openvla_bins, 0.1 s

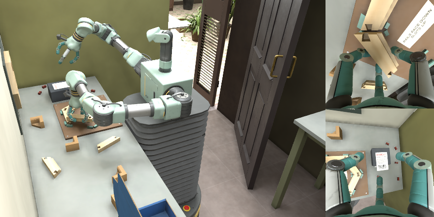R -562 -283 1721, -63 66 41, 5 -50 86, 83, tips 0 -49 147, 43 25 146, -43 24 146. L -439 52 1617, -6 83 56, 6 -55 83, 46, tips 0 37 147, 23 -17 145, -23 -16 145. Base. Camera 1013, 5 -84 -55

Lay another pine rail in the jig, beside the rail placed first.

128 128 128 128 128 128 149 128 128 128 128 128 128 128 128 128 128 132 130 130 128 128 56 128 128 128 128 128 128 128 128 128 128 128 128
